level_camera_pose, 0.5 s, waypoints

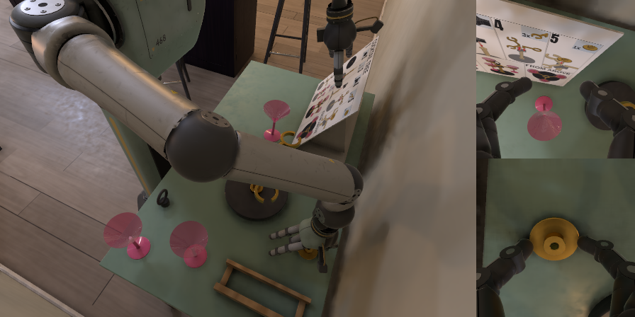R 202 741 245, -1 100 -1, -100 -1 4, 46, tips 0 -33 145, 23 102 129, 0 31 146, -23 101 131. L 284 458 630, 25 95 -16, -28 -9 -95, 50, tips 0 35 145, 23 -99 132, 0 -33 146, -23 -102 129. Base. Camera 761, 1 80 60, 100 -1 0
R551685311499600499400499504046t500500500i500500500m500500500r500500500 L571615407525595484472491405050t500500500i500500500m500500500r500500500 B500500500

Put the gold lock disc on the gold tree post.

R551685311499600499400499504020t500510500m500492500r500502498 L571615407525595484472491404050i500496496r500501500
